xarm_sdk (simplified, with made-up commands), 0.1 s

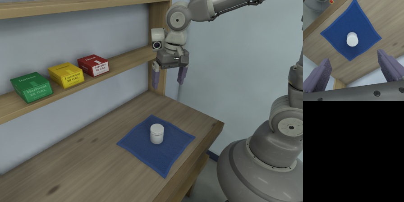R 197 371 394, 9 6 -99, -32 95 2, 94. Camera -353 480 703, 81 -8 -58, -8 -100 2
arm.set_servo_cartesian([197.0, 370.7, 394.2, 178.7, 6.1, -161.3])
arm.set_gripper_position(850)

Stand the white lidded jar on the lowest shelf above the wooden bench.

arm.set_servo_cartesian([214.5, 368.7, 325.8, 178.5, 9.0, -153.8])
